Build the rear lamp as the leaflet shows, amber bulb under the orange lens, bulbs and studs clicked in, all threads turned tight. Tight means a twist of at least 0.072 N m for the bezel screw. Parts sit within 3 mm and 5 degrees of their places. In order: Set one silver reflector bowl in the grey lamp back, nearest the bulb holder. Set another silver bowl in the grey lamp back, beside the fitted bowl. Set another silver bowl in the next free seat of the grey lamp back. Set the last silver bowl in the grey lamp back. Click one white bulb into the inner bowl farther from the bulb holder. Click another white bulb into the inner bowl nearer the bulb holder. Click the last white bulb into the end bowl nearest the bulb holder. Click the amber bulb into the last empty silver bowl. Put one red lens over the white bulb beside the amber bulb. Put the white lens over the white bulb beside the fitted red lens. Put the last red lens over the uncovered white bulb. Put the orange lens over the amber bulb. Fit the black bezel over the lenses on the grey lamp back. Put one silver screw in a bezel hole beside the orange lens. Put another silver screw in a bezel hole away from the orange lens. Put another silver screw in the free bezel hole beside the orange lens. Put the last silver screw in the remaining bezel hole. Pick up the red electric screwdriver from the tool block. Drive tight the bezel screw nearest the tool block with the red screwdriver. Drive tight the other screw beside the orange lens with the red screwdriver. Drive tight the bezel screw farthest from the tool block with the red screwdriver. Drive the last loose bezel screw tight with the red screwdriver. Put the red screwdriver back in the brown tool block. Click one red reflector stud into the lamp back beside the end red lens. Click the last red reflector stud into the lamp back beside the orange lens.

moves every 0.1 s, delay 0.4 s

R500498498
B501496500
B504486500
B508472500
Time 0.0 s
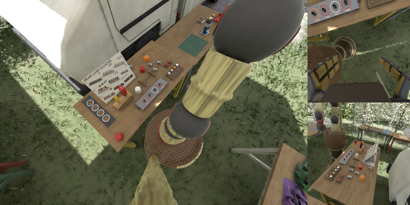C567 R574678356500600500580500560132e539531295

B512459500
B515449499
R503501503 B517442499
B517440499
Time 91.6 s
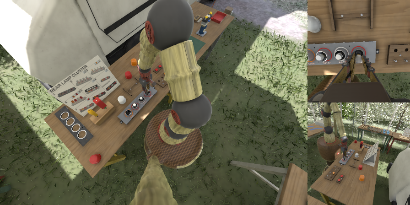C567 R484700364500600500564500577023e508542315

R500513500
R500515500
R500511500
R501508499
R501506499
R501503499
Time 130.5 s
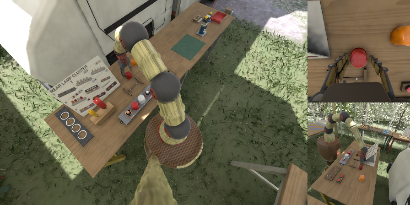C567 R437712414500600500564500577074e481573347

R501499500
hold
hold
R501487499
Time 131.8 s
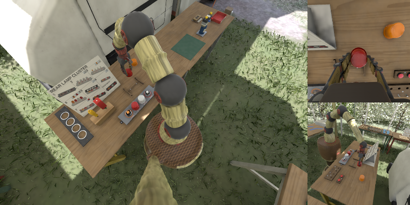C567 R443696408500600501564500577055e488560338

R538496460
R539496460
R538497460
R537499462
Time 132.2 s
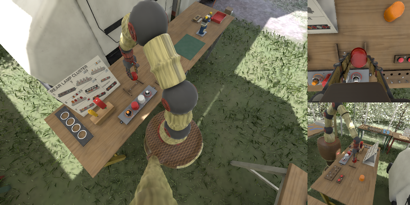C567 R457690393500600501564500577055e497548326

R533502466
R527504471
R517506482
R509508491
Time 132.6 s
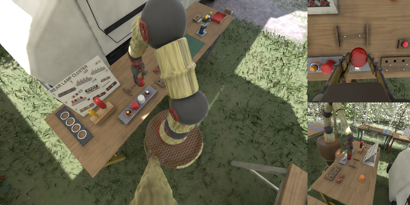C567 R472689377499600501564500577055e506541315

R503507497
R501505499
hold
hold
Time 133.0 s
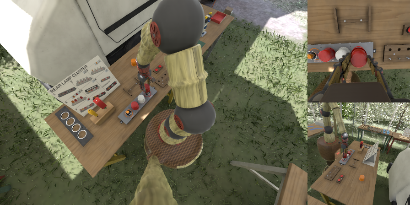C567 R483691365500600501564500577055e511538308

hold
hold
hold
hold
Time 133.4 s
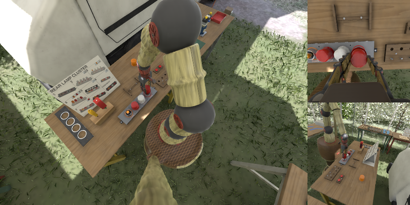C567 R484694364500600500564500577055e511539309

hold
hold
hold
R502508499
R502518498
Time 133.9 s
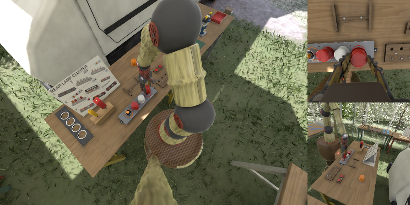C567 R484693365500600500564500577055e511539310

R501523498
R501521499
R501518499
R501516499
R501511500
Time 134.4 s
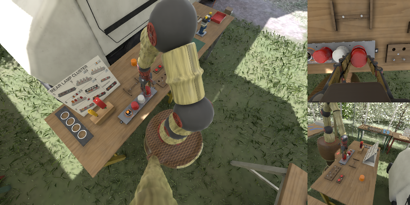C567 R484699364500600500564500577055e510541312

R501507500
R501503499
hold
hold
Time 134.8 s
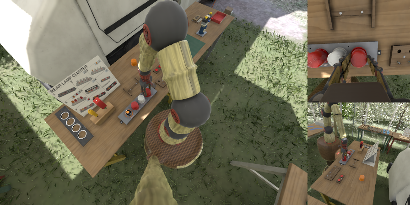C567 R484707364500600500564500577055e507545318

R501500499500500501511
hold
hold
hold
hold
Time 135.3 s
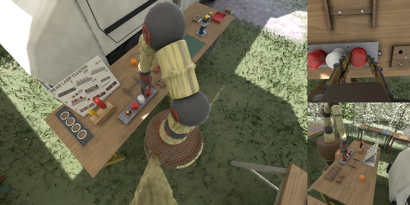C567 R484708364500600500564500577055e506547320

hold
hold
hold
R501487499
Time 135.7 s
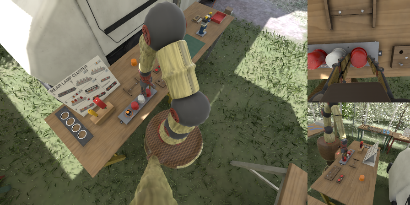C567 R484708364500600500564500577063e506547320

R500476501
R497471508
R494475517500500500508
R487482533
R482489545
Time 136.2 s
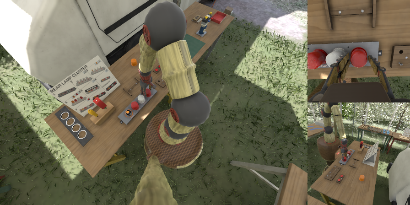C567 R484707364500600500564500577066e507546318

R480494551
R480496552
R480497551
R480497551501500500500
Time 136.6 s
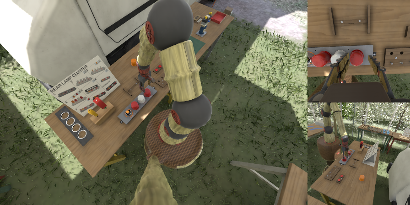C567 R481697372499600500564500577066e508543317

R480498551
R479498551
R479499551
R479499551
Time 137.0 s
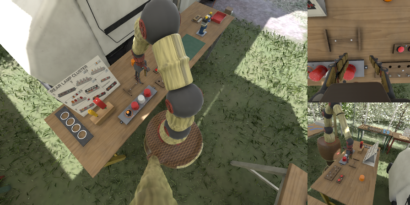C567 R473696393500600499564501577074e503549328

R480499551
R480498551
R479499550
R479500550
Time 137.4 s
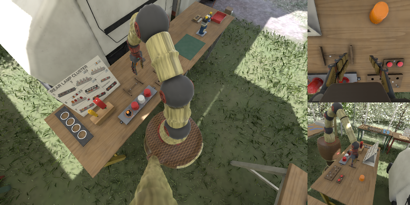C567 R464695415500600499564501577074e498559341

R481503545
R484505539
R490508525
R495509512
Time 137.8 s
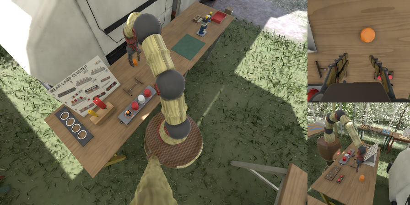C567 R455696436500600499564501577074e492572354

R499507503
R500503499
R500501498
hold
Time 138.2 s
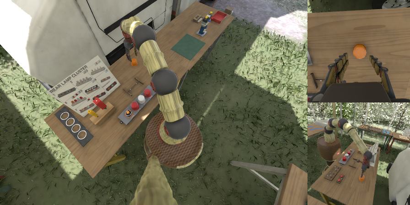C567 R449698452500600499564501577074e489587363

R500499499
hold
hold
hold
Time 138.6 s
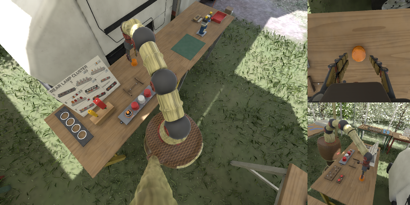C567 R448701453500600500564500577074e488590365

R500497497
hold
hold
hold
R500508498
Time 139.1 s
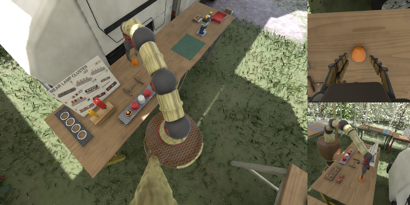C567 R448701453500600500564500577074e488590365

R499517499
R500522499
R500519499
R500513498
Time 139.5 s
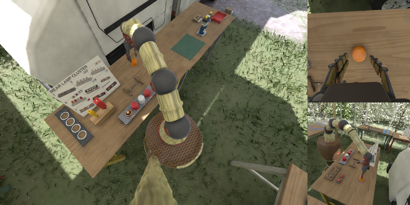C567 R448701453500600500564500577074e488589364

R500509498
R500504499
hold
hold
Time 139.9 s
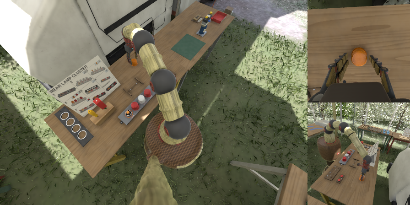C567 R448710453500600500564500577074e487594366

R501497498500500500478
hold
hold
hold
hold
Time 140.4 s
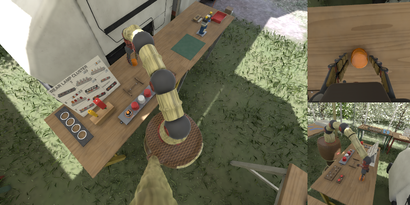C567 R448712453500600500564500577074e487596367

hold
hold
hold
hold
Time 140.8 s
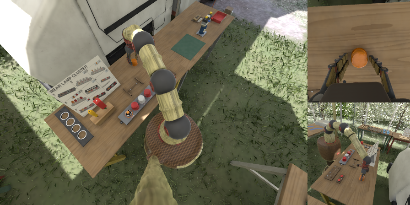C567 R448712453500600500564500577073e487596367

hold
R500485498
R500471497
R500456490
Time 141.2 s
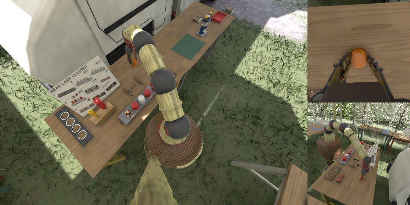C567 R448712453500600500564500577055e487596367

R501452478
R500456465
R499465453
R499479445
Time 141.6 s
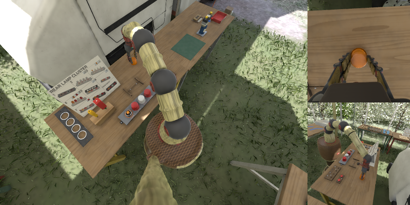C567 R448705452500600500564500577055e488592365

R499488443
R500495441
R500498441
R500499440
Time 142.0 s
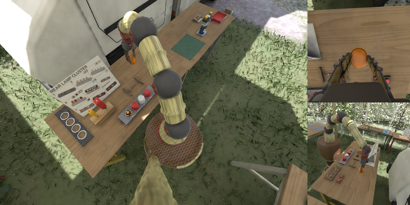C567 R447689438499600501564500577055e489574354

R501499440
R501498441
R500498441
R500498441
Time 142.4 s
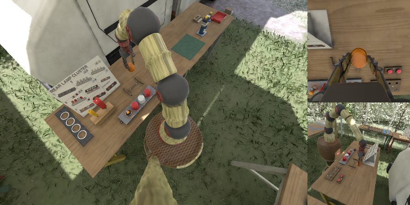C567 R447688414500600501564500577055e491559340

R501498441
R501499442
R501499442
R501499442
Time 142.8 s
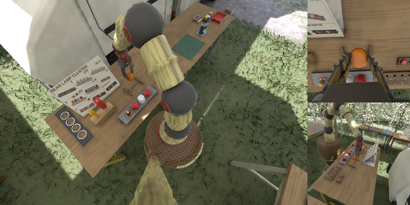C567 R447688390500600501564500577055e493550326

R501498442
R501498442
R500498442499500500500
R500500442
